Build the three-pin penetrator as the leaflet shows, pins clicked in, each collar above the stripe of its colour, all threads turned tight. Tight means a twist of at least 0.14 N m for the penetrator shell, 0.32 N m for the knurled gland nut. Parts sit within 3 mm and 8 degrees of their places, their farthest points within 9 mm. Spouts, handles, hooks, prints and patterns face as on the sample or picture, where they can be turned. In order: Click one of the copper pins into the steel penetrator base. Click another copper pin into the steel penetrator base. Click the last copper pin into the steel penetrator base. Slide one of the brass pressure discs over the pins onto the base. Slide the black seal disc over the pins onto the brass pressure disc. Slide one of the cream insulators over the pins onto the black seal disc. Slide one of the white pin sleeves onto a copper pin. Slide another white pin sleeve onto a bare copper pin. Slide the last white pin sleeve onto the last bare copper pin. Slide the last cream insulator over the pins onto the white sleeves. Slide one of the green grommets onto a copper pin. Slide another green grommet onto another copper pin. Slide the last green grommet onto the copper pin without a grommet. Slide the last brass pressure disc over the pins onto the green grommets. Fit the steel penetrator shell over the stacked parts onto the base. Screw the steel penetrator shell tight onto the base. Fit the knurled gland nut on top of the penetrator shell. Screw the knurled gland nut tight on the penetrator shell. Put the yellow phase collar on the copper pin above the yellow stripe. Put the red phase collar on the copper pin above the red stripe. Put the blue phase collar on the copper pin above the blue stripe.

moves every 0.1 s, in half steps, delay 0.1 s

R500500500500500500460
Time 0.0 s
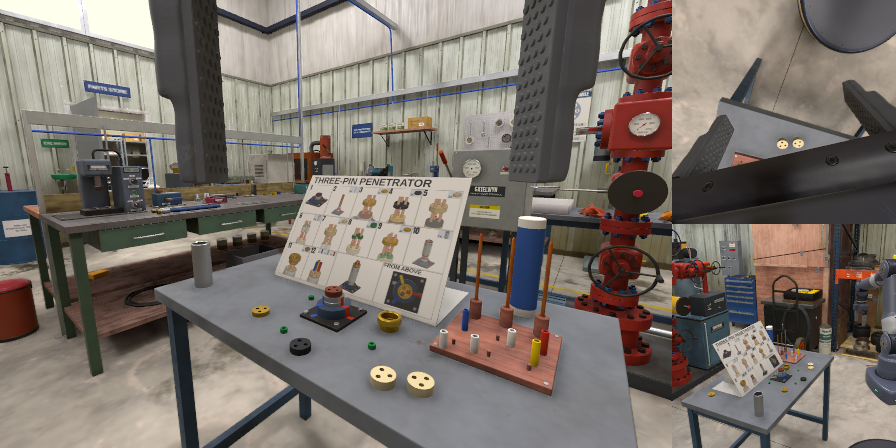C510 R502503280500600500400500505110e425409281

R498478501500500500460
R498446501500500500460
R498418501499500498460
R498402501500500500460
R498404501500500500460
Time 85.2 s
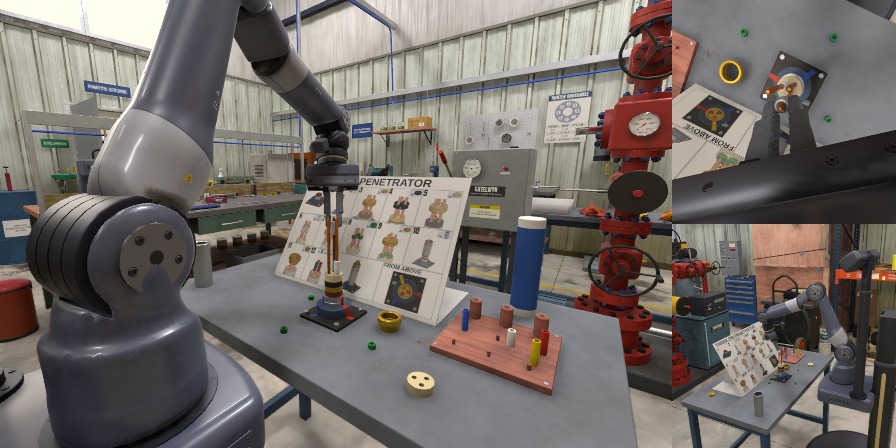C510 R498535413501594466400500497012e463441366

R502572499
R499552498
R499532498
R499514498
hold
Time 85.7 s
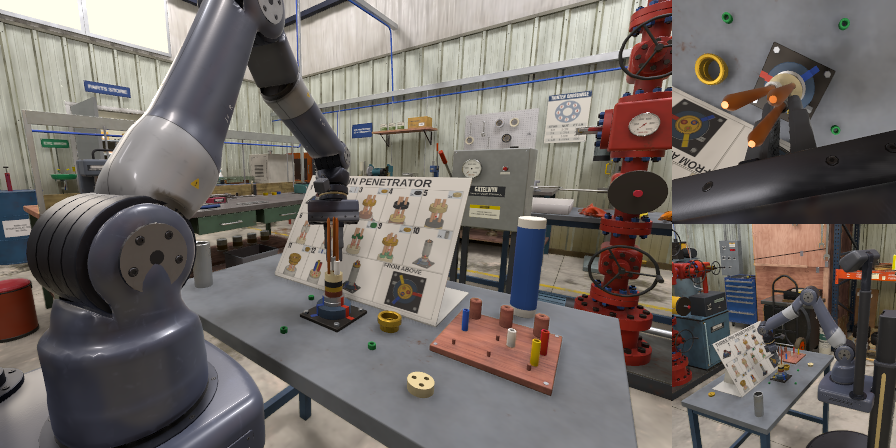C510 R498552413501594466400500497012e467445373

hold
R501498497500500500507
hold
hold
hold
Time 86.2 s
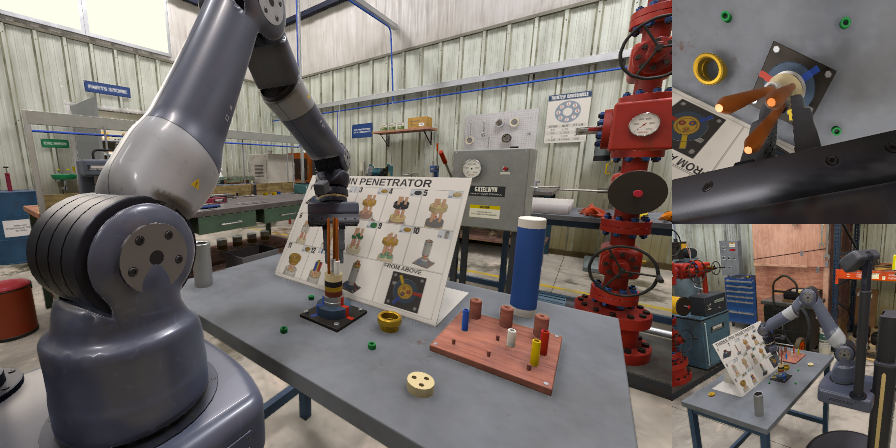C510 R498553413501594466400500497019e467446373

R499496498
R499482498
R502466503
R509448525493502499500
R519438542482502501500
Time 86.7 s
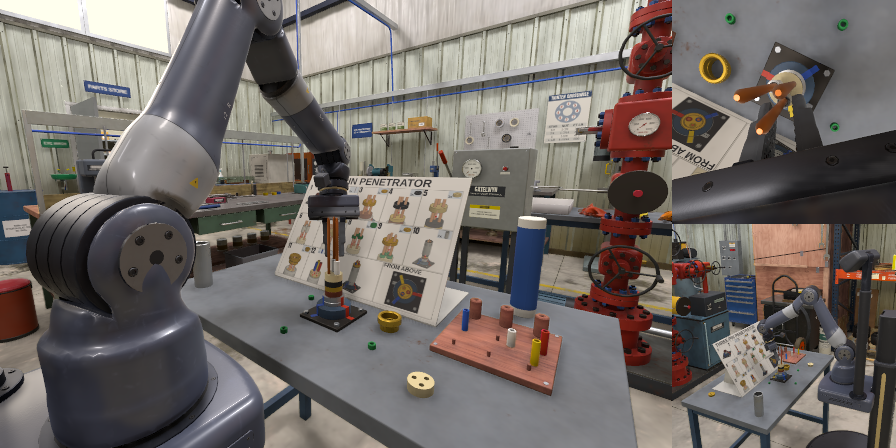C510 R499548414501594465400500497019e466444372

R533442539472500500500
R548448524467498498500
R564458508465494499500
R576470492467488498506
R588486473473480497500
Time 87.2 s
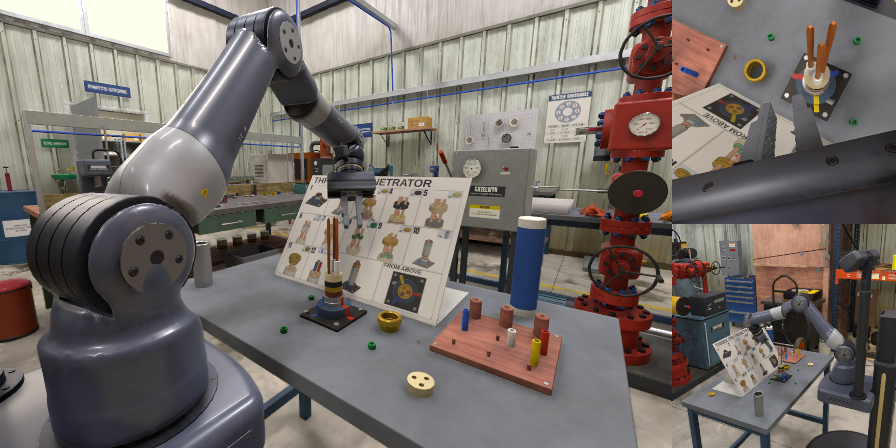C510 R511534421503581441400500494019e472455383

R596498459480470497500
R593510450490466499500
R587520446499464498500
R581526445504462500500
R573530447508462502500
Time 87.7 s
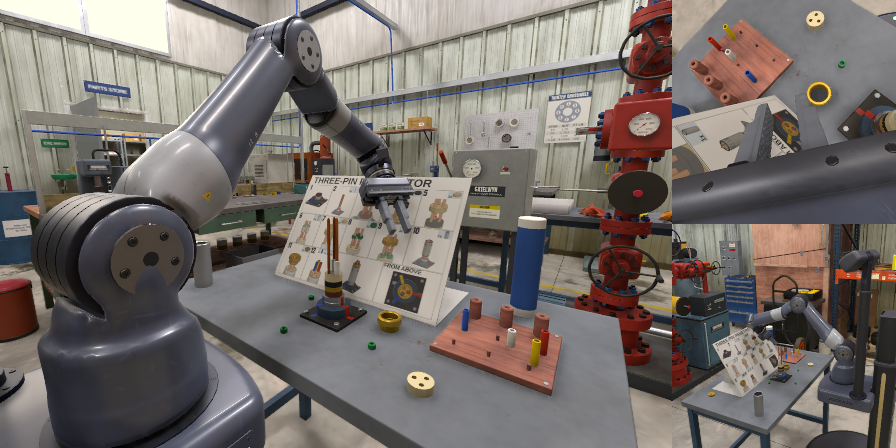C510 R535536410523574437406499466025e479458383

R568532446512464505500
R564534446513464507500
R558534449513464507500
R557536450512466509500
R554536449513466511500
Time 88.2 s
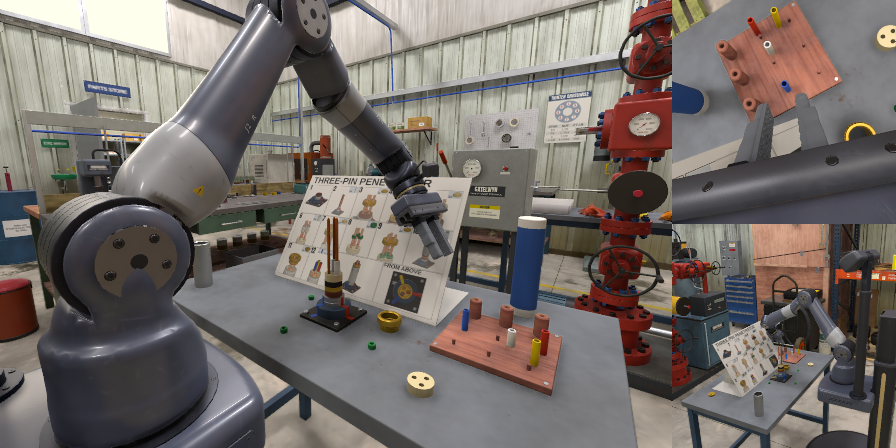C510 R553546396536582455423499436025e483451371

R554540449513466511500
R548538450511468512500
R548542450511468515500
R546544451511468515500
R541544454511470515500
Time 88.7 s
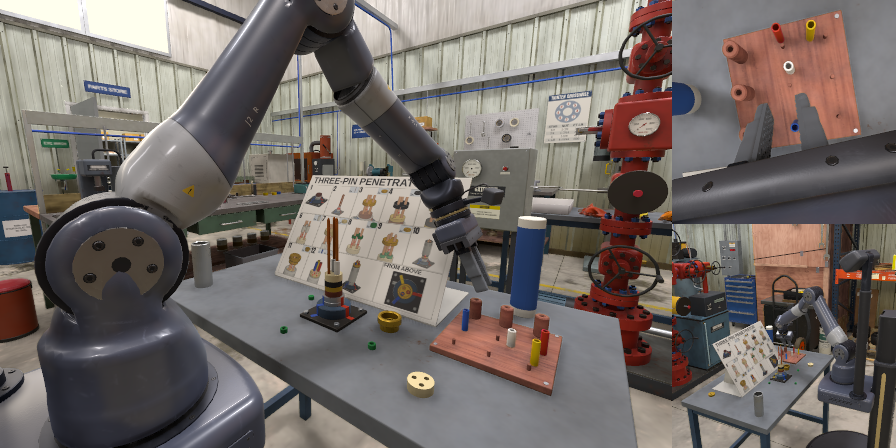C510 R566556384536589474443499418025e491450361

R531540462507476512500
R521536472505482509500
R509520488
R503506496
hold
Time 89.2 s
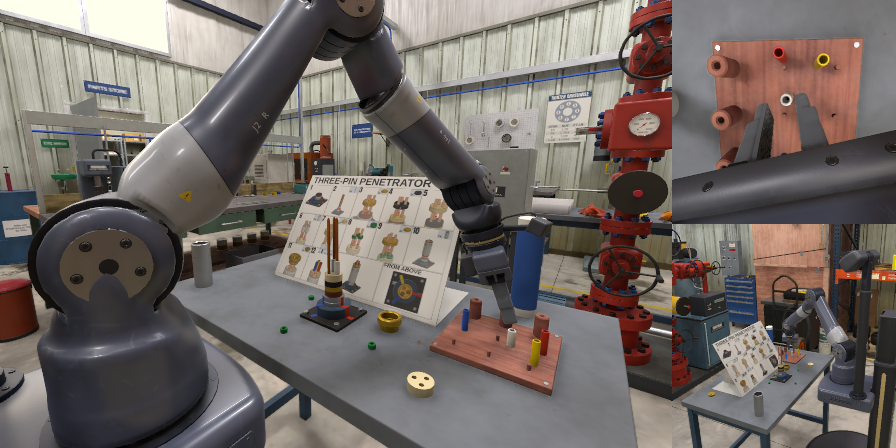C510 R574566375531594486460500408025e499454355

R499498498500500500500
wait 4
R497498499
R496498500
hold
hold
hold
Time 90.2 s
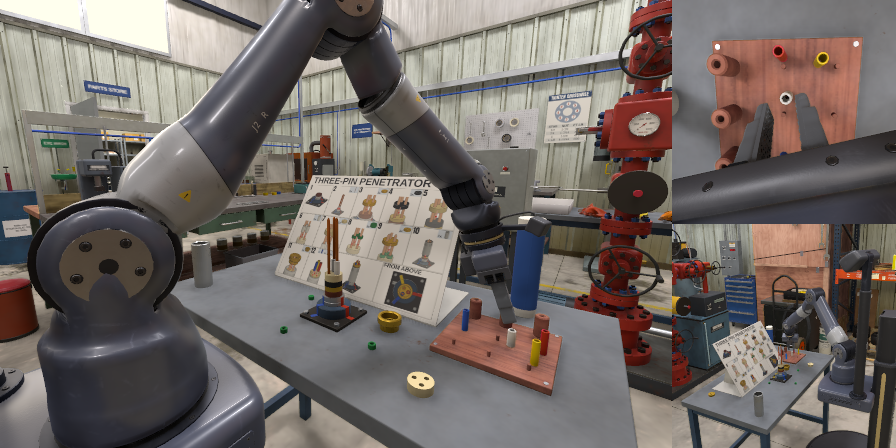C510 R573566375531594486460500408025e499453355

R501524497
R502548495
R502546495
R501526497
R499510498
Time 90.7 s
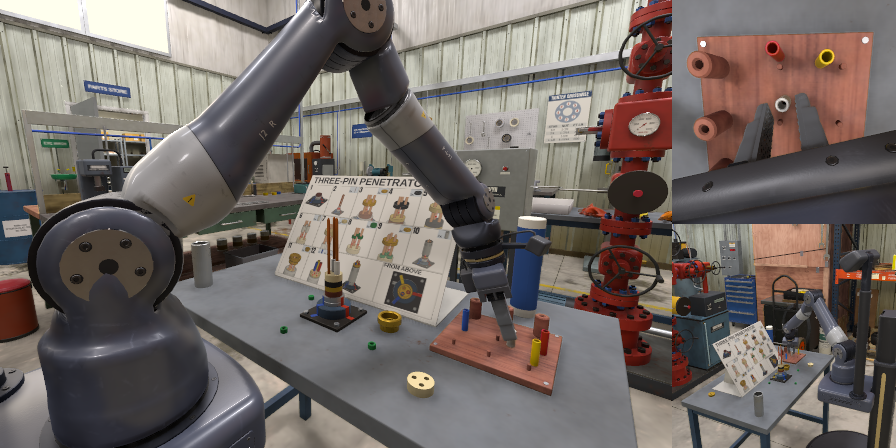C510 R574574375531594486460500408025e502457356

hold
hold
R498498501500498500485
hold
R499498498500500500500
hold
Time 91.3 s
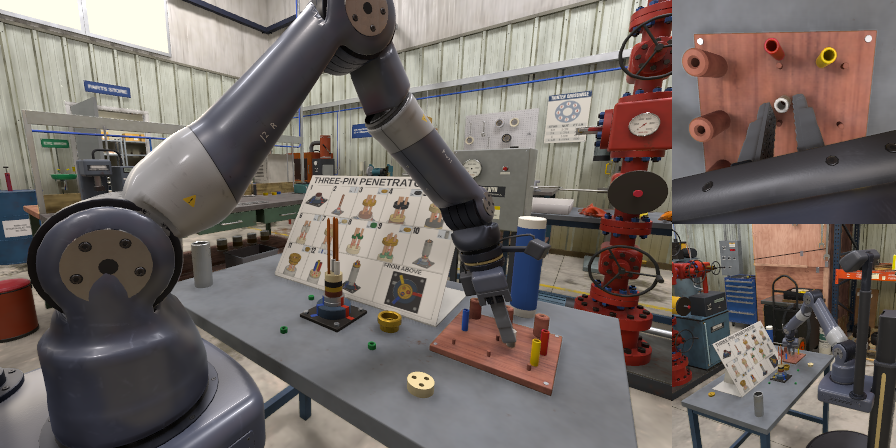C510 R574575375531594486461500408016e503458357

hold
hold
R498486501
R496468500
R486446503500496500500
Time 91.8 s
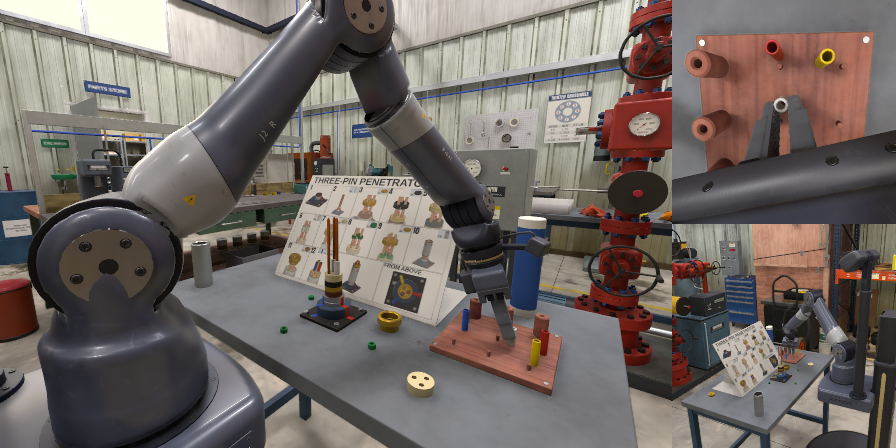C510 R574573375531594486461500408012e502457357

R473430509500492500500
R456420516500488500500
R441422522500484500500
R430428526500480500500
R423434527500480500500
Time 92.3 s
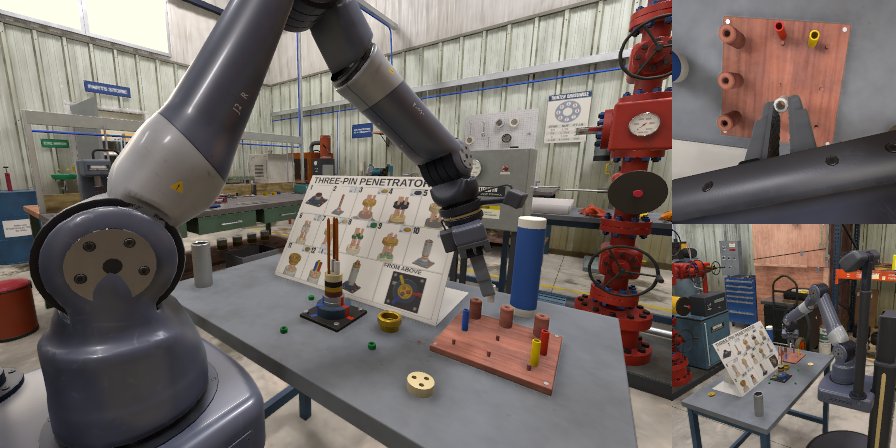C510 R563553379533594490471500404012e489446353

R422440528500480500500
R418444530501478502500
R416450531499476503500
R415452532498476501500
R415454532500476500500
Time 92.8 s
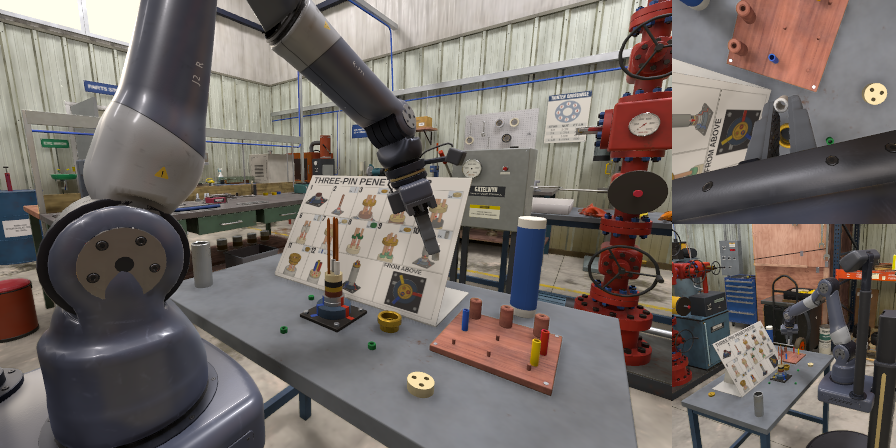C510 R541538387534594497492499400012e468435346

R415456532501476502500
R410458532501474502500
R410462532501474502500
R411464534501476502500
R410464535500476500500
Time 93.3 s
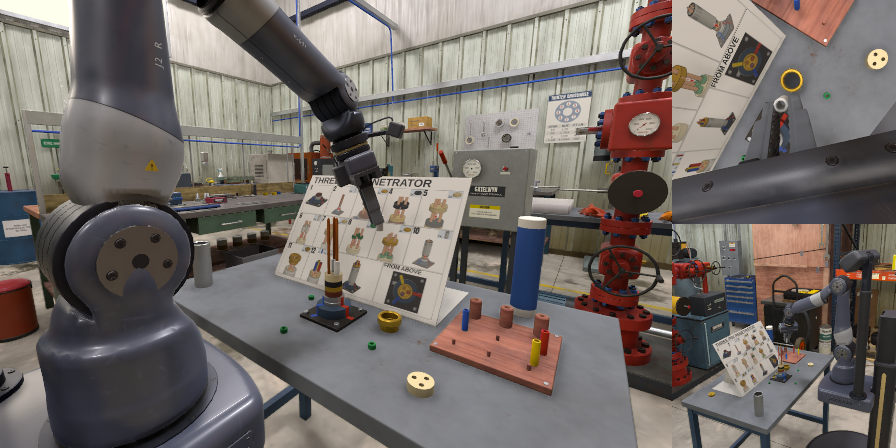C510 R519527395534594504513500401012e451431336

R411470534500474500500
R417476533501476502500
R434488526501482502500
R454498519501486502500
R475502509
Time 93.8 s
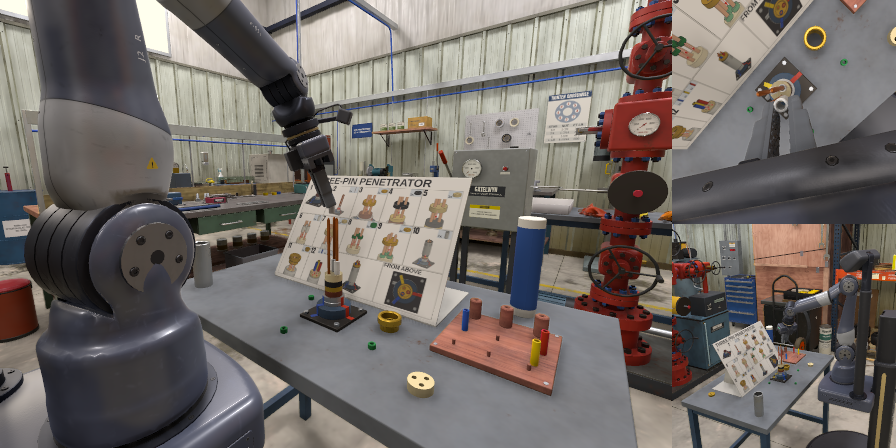C510 R495520404533594512535500406012e444430327

hold
hold
hold
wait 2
R503500501
hold
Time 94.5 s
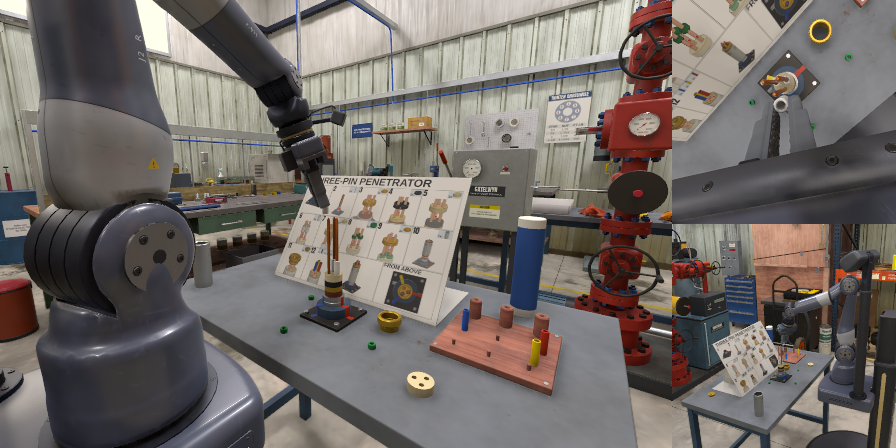C510 R493521405532594513537500407012e444430327

hold
hold
R506506510
R509514520
R507518517
R503522505
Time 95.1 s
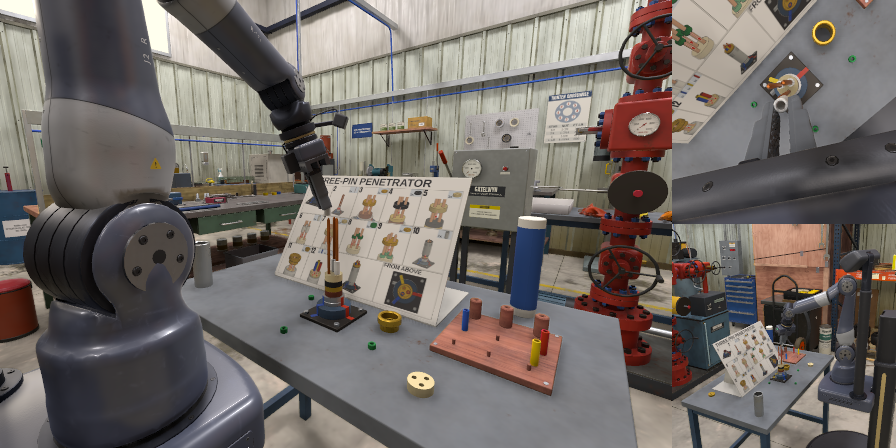C510 R494522408532594513537500407012e445430330

R501540497
R501560497
R499578498
R499586498
R500584500
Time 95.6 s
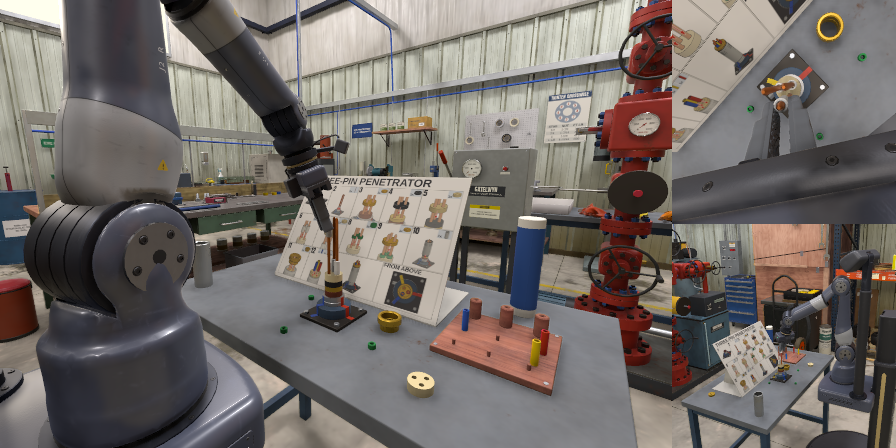C510 R494536408532594513537500407012e449431338

R502574499
R501552497
R499532498500500500500
R499514498
hold
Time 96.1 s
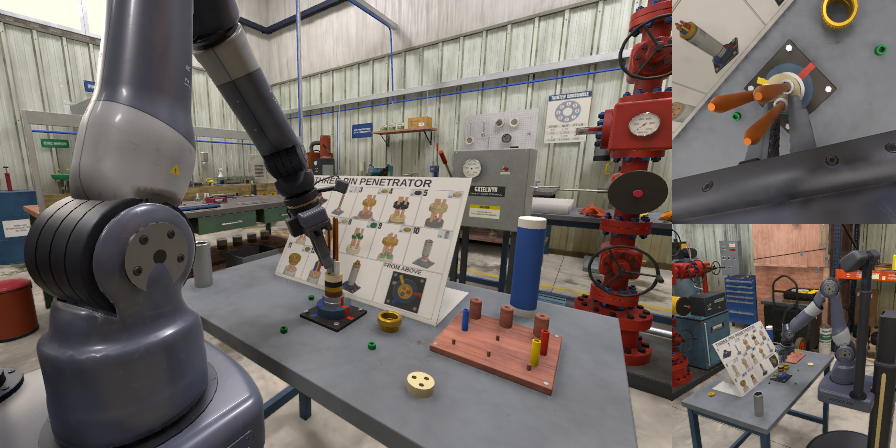C510 R494553408532594513537500407012e454433350

hold
R502500499500500500507
hold
hold
hold
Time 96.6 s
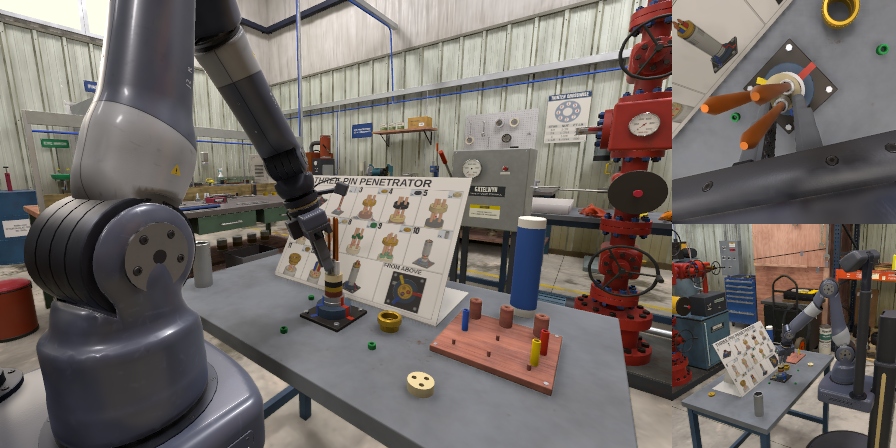C510 R494553408532594513537500407019e454433350

R499496498
R499484498
R498468497
R483456487
R470456471498504501500
R483470450499510498500
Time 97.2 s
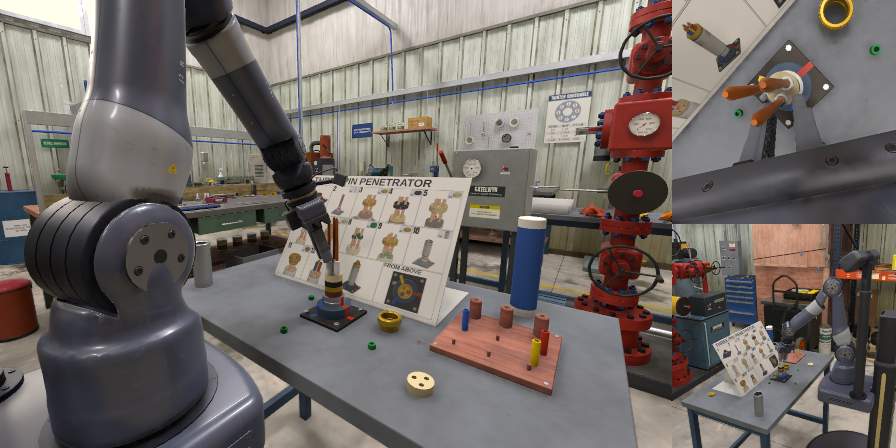C510 R493547407532594513537500407019e451432344

R508488433502514495500
R535508420502516492500
R554522412504520491533
R564532414503520489500
R570538417502518487500
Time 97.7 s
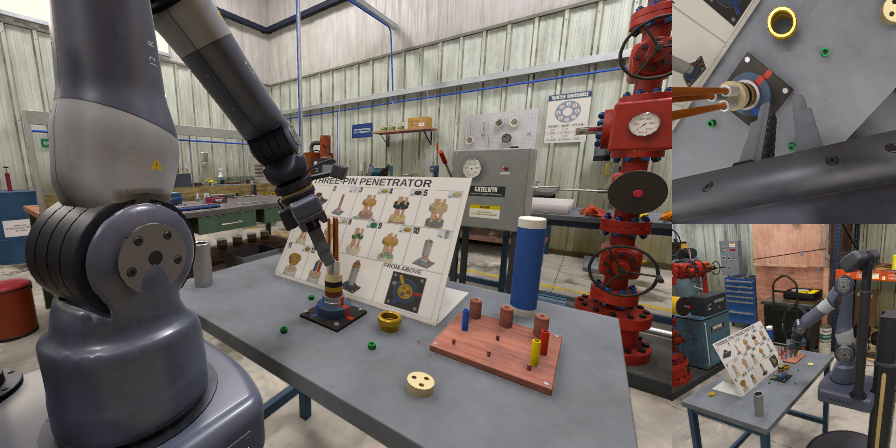C510 R497546389538592510524500403019e447430332

R573540422501518486500
R572542425499518487500
R566542430500518488500
R561540438500516488500
R558538444500514488500
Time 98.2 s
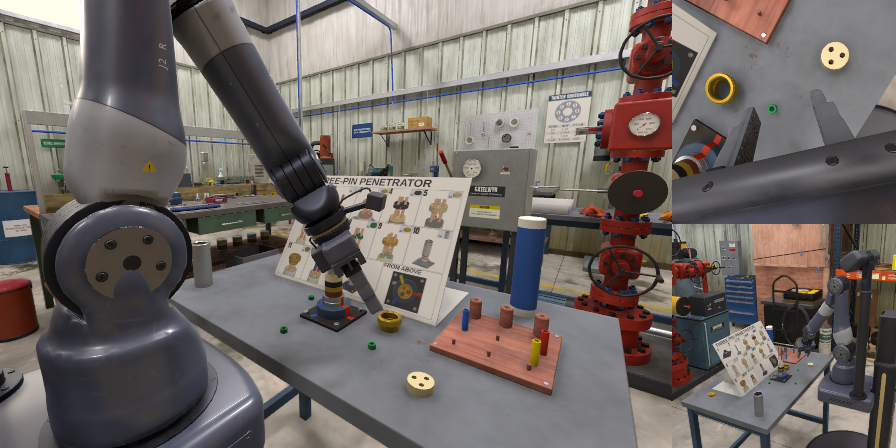C510 R515557368549587504508500400052e456431338

R554540449500512491500
R549542452500512491500
R542540460500510491500
R534540471501506493500
R521526484500504496500
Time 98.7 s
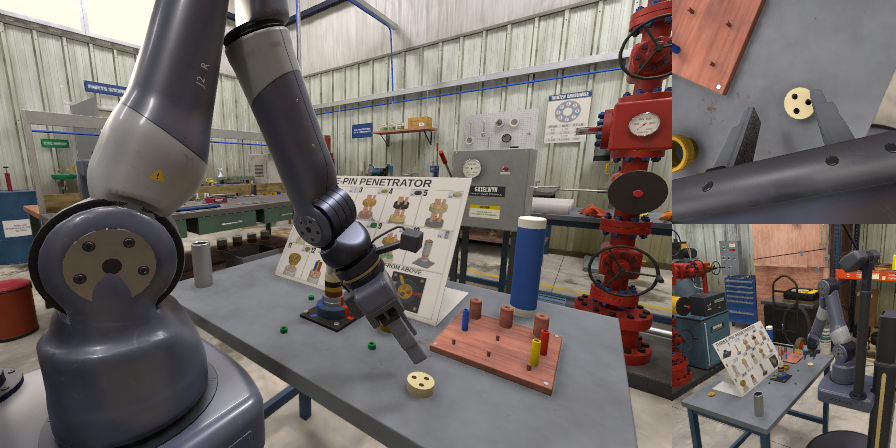C510 R529568354556583497496499400052e476437345

hold
hold
hold
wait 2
R497500499
hold
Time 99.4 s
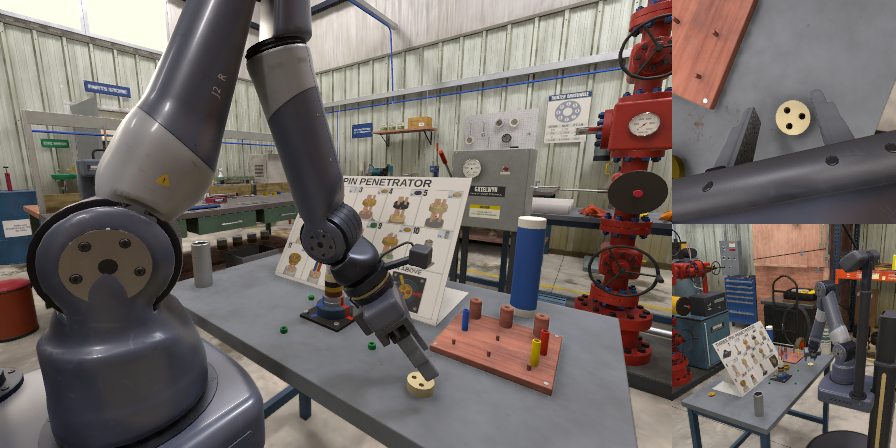C510 R531571352557582496494499400052e482440346

hold
R498522497
R496542493
R497540495
R499524498
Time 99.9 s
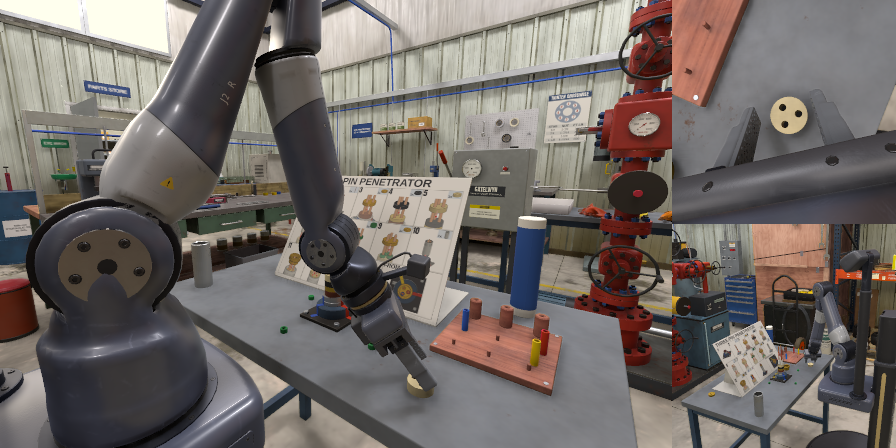C510 R531576352557582496494499400052e487444349

hold
R500502500
hold
R500500500502500499480
hold
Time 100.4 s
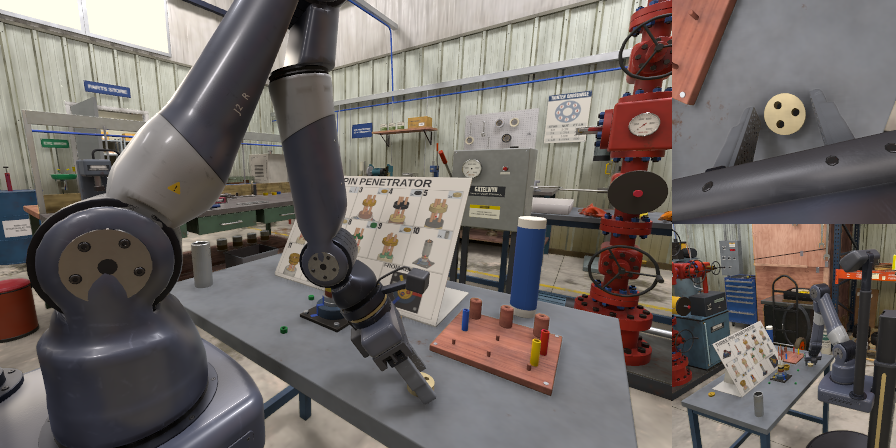C510 R531579351557582496494499400052e491446351

hold
hold
hold
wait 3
R500490500
R500478500
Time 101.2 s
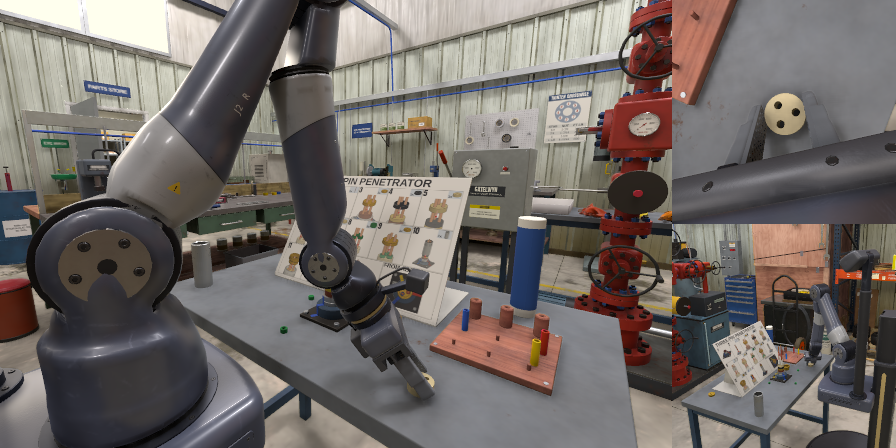C510 R531579351558582497494500400037e491447351

R497456506498504501500
R494438515498510501500
R491434526500512500500
R490442531500514500500
R488448532501516502500
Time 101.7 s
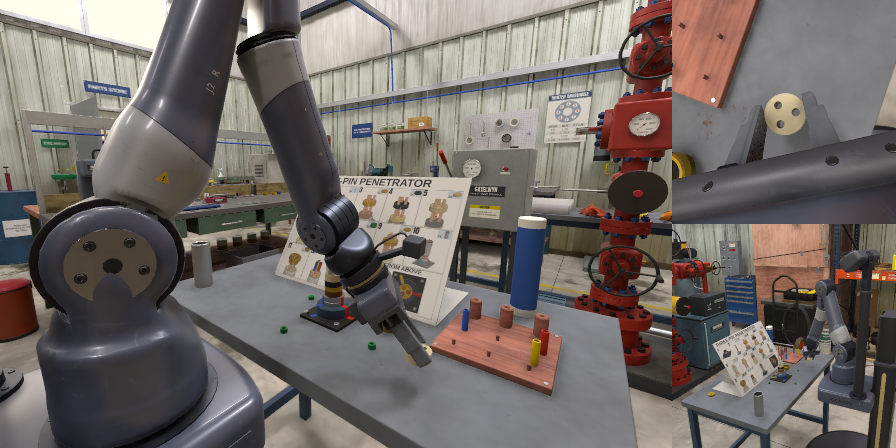C510 R530568354557582494490499401037e476438346

R488448536501520502500
R483438551500528500500
R477432566500532500500
R474434572501536502500
R475436574501538502500
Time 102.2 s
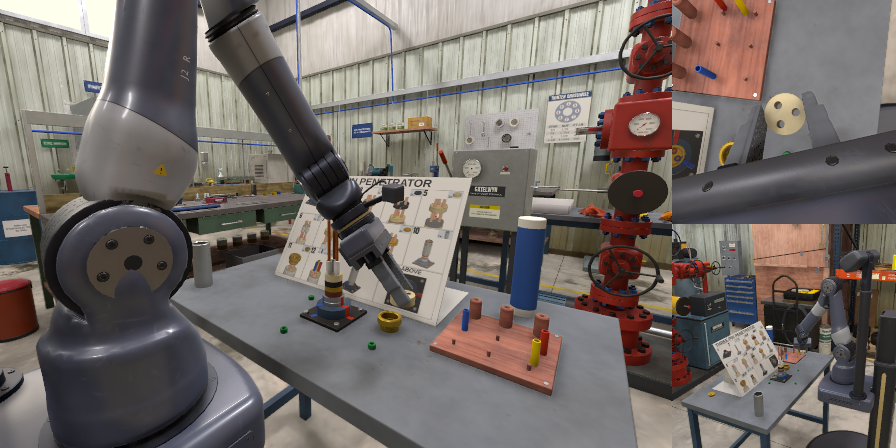C510 R527552366556581483470500404037e460433344

R473440575501538502500
R473444575501538502500
R475448574500536500500
R476450576500536500500
R476452576500538500500
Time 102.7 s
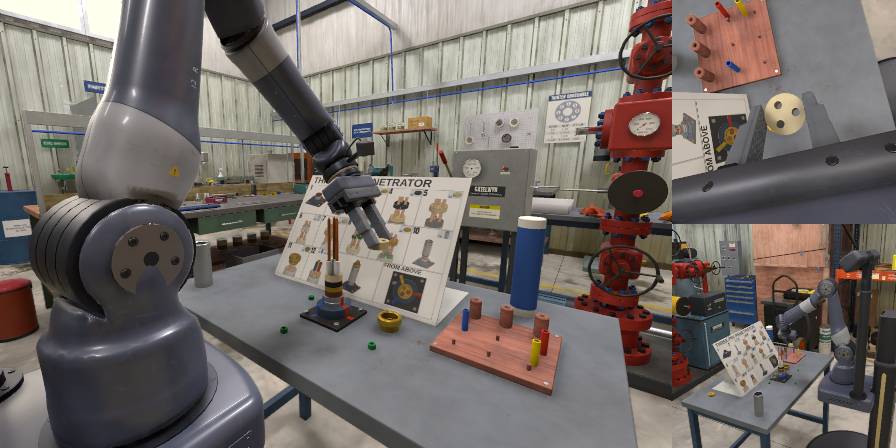C510 R519534389545582464437500422037e459434352

R475456574500538500500
R475462574500536500500
R477470566500532500500
R485484550500526500500
R489494534502518499500
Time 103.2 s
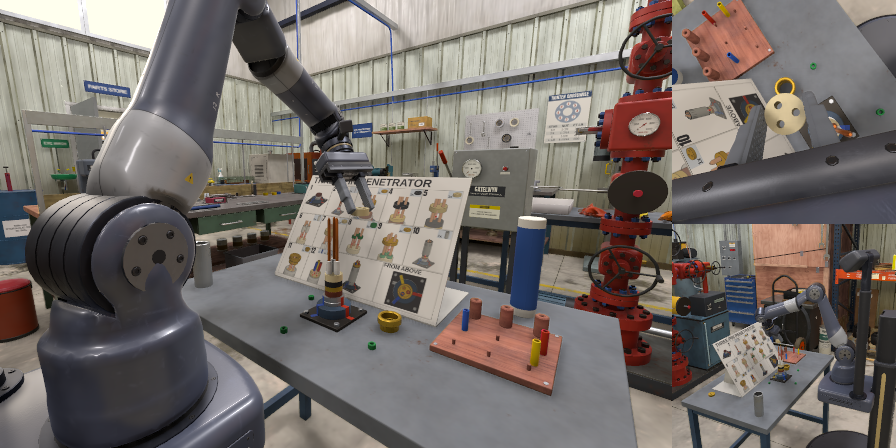C510 R512523409530582451415500448037e462441367

R494498515
R498498501501502502500
hold
hold
R501500497
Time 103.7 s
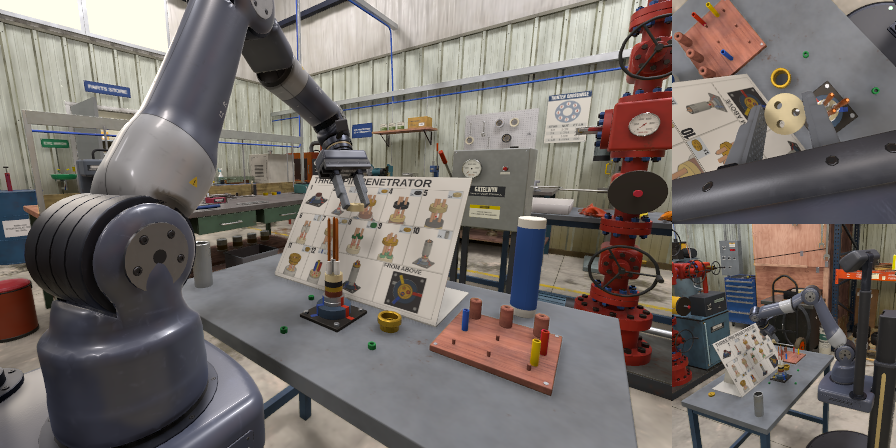C510 R510522414525582449411499455037e464444372

hold
R503500496
hold
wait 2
R471502484
R445506471
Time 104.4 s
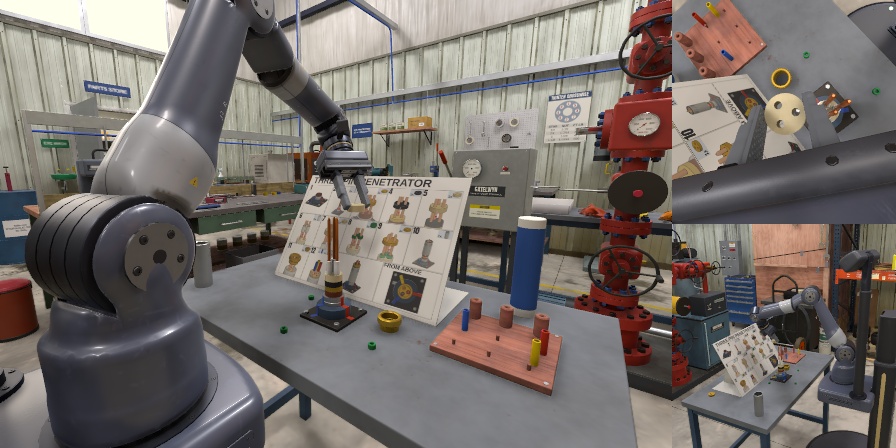C510 R511523414525582449411499455037e464444372

R441506469
R457506476
R476512486
R493522495
R499544498
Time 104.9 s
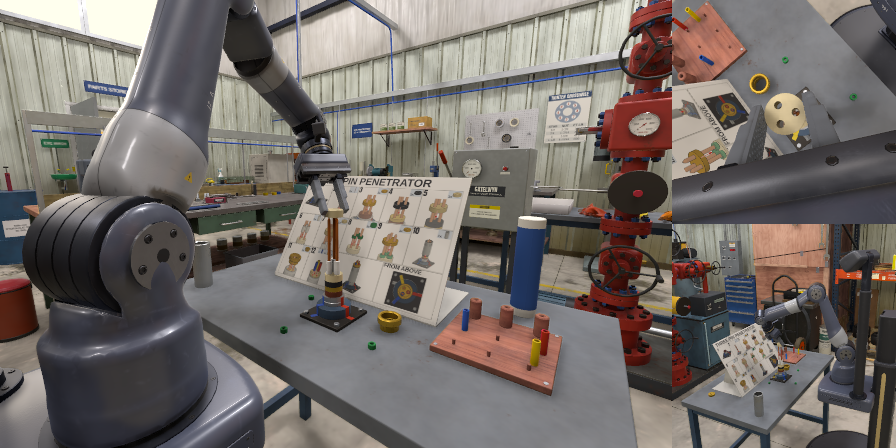C510 R499525408526582449411500455037e458440366

R501564497
R501576497
R501580497
R499564498
R499538498
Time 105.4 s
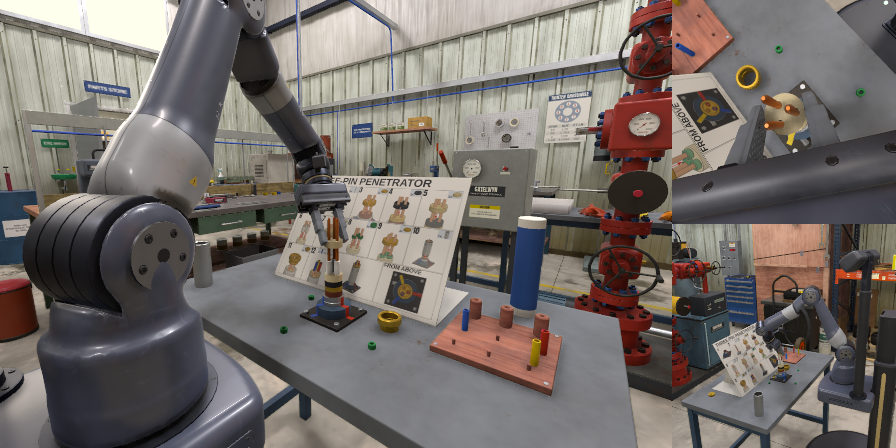C510 R499542408525582448411499455037e461444373

R500518500
hold
hold
hold
R501502497502500499510
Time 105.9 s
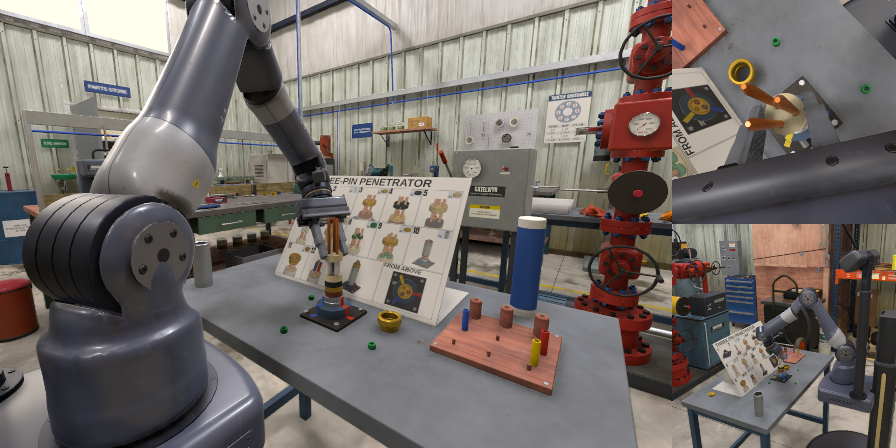C510 R499548408526582448411500455037e461446376

hold
hold
hold
R499492498
R499482498
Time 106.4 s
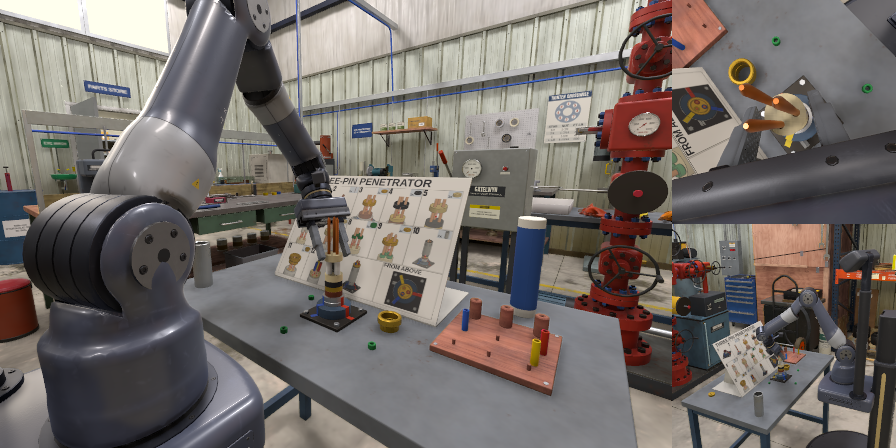C510 R499548408526582449411500455047e461446376

R491472517504504503500
R477466549507510505500
R469474571516514507500
R466500570524518510500
R469524559529520511479
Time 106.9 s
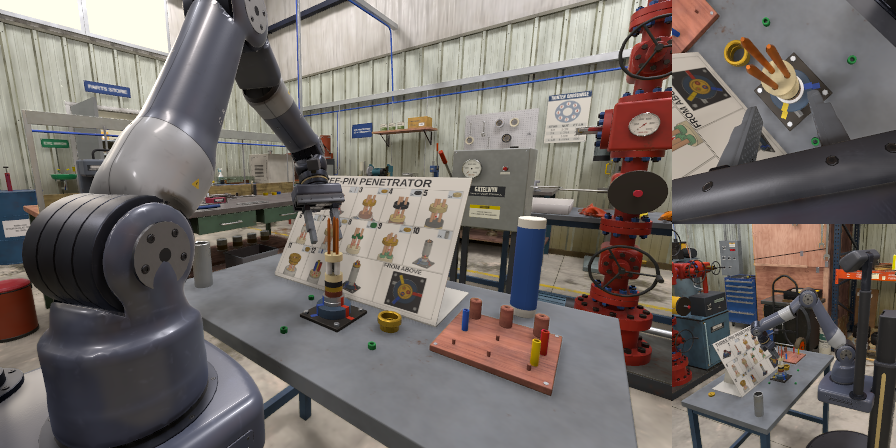C510 R494542417520586452408500461047e460446377

R472542548532518512500
R476556534534518511500
R479566523534518508500
R482574517534516508500
R484582512534516508500
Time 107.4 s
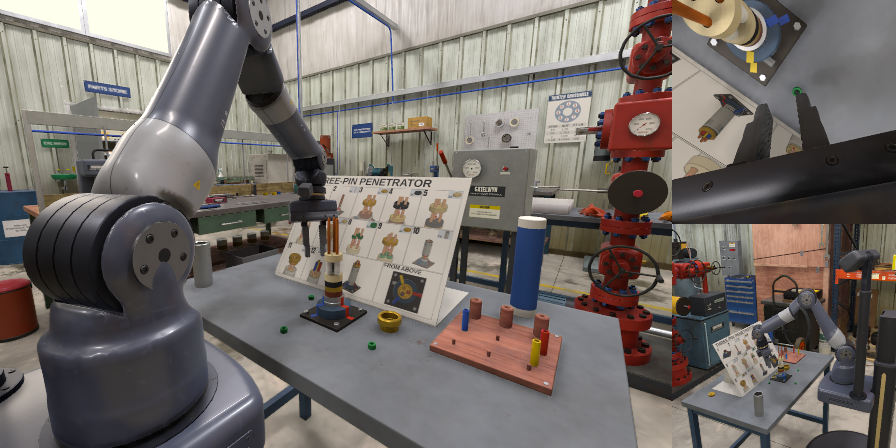C510 R487554429505597477403500478026e461447378

R488578507530512504500
R492566502522508502500
R496544500513506502500
hold
R499502498503500501500
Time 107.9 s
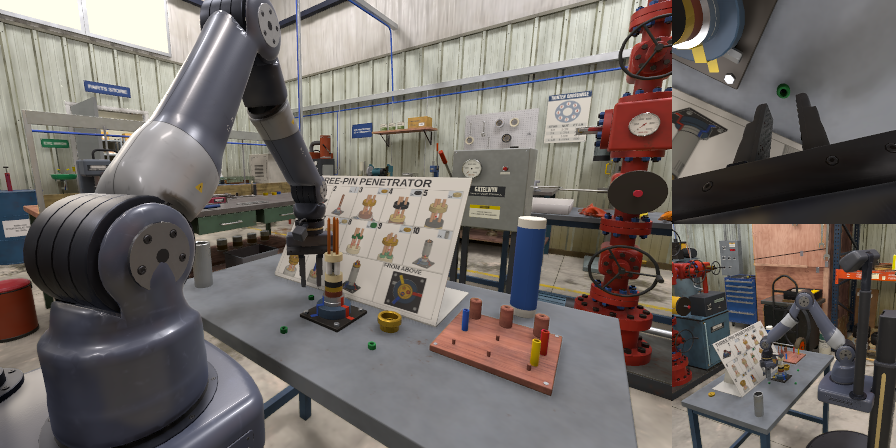C510 R484573431500600499401500488026e464450380

hold
hold
R499518498
R498538497
R500536496
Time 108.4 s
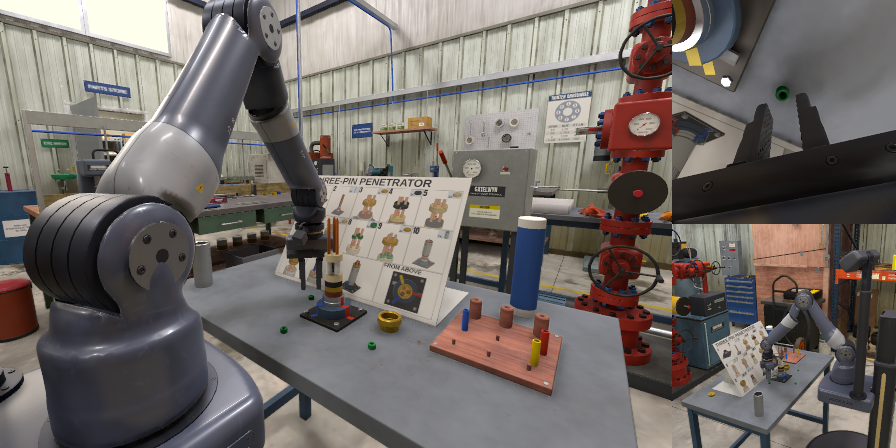C510 R484576431500600500401500488026e465450381

R501522497
hold
hold
R499498498500500500482
hold
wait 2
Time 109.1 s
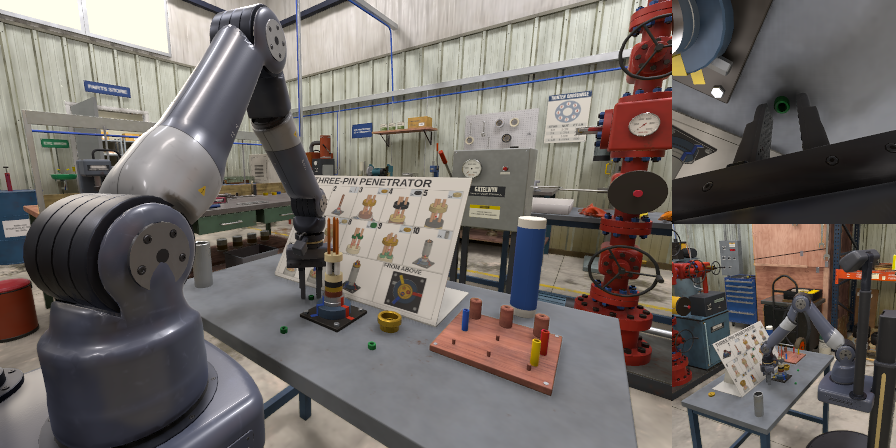C510 R483580431500600500401500488026e466453384

hold
hold
hold
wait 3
R502498499500500500504
hold
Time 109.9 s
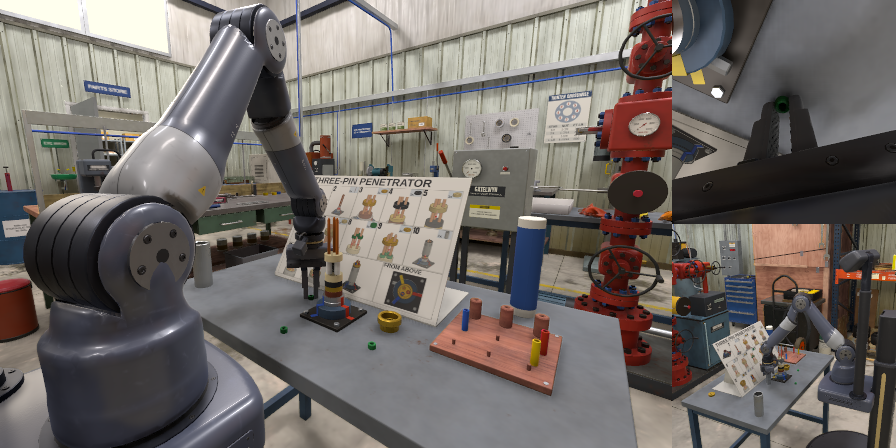C510 R483580431500600500401500488013e466453384

R499490498
R501478497
R503450494
R506422490
R510406485500502500500
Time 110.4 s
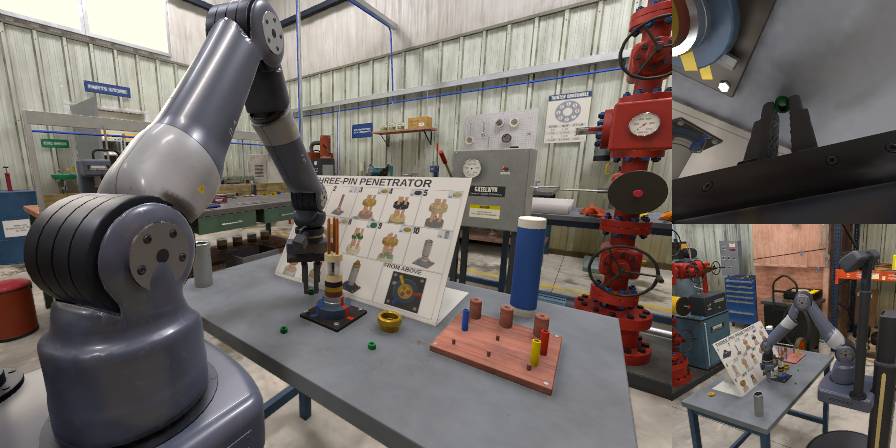C510 R484575431500600500401500488013e465450381

R515400482500504500500
R519396478500504500500
R522398474500504500500
R523400471500504500500
R526402469498506501500
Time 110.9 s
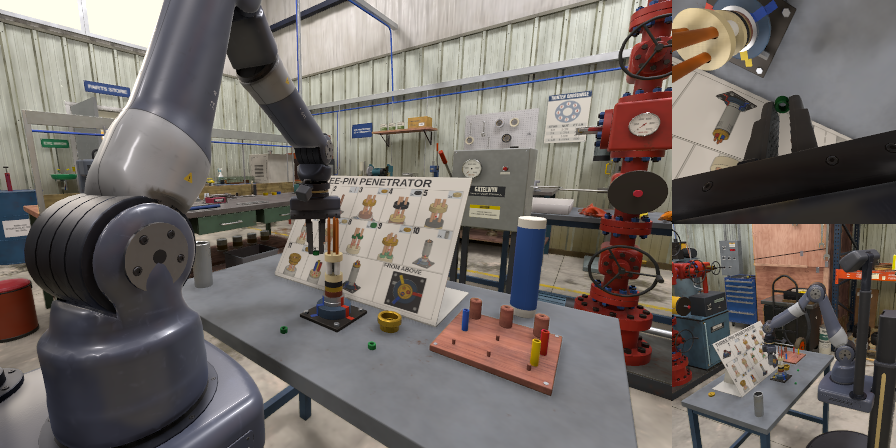C510 R488548426500600501400500491013e460439363

R527408466498506501500
R527418466500504500500
R524440466499504498500
R518466471499504498500
R511486482
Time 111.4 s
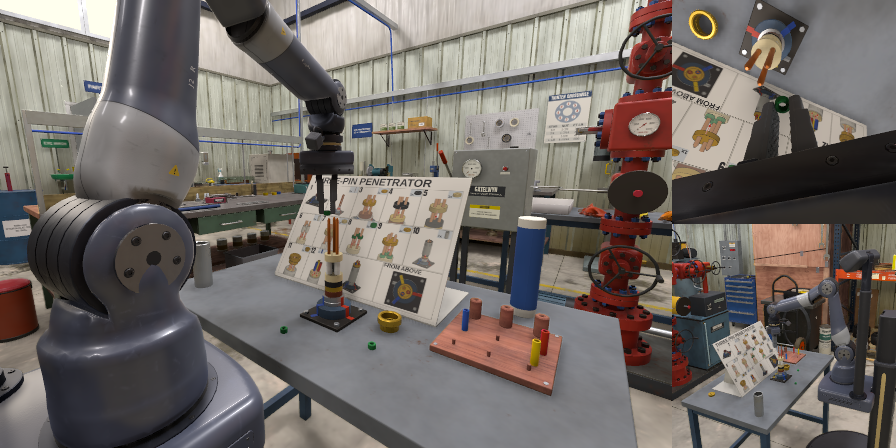C510 R495525418500600500400500495013e457434349

hold
hold
hold
hold
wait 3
R508506491
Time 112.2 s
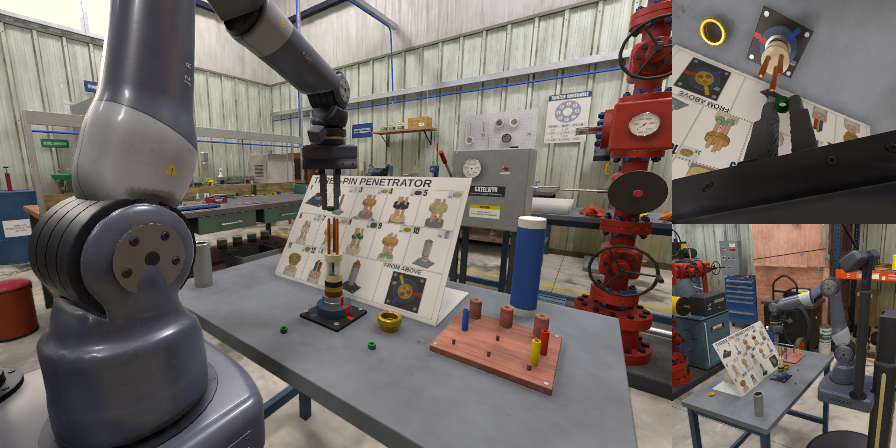C510 R496524416500600500400500496013e456433348

R515514482
R512518484
R503522494
R499536498
R497552499
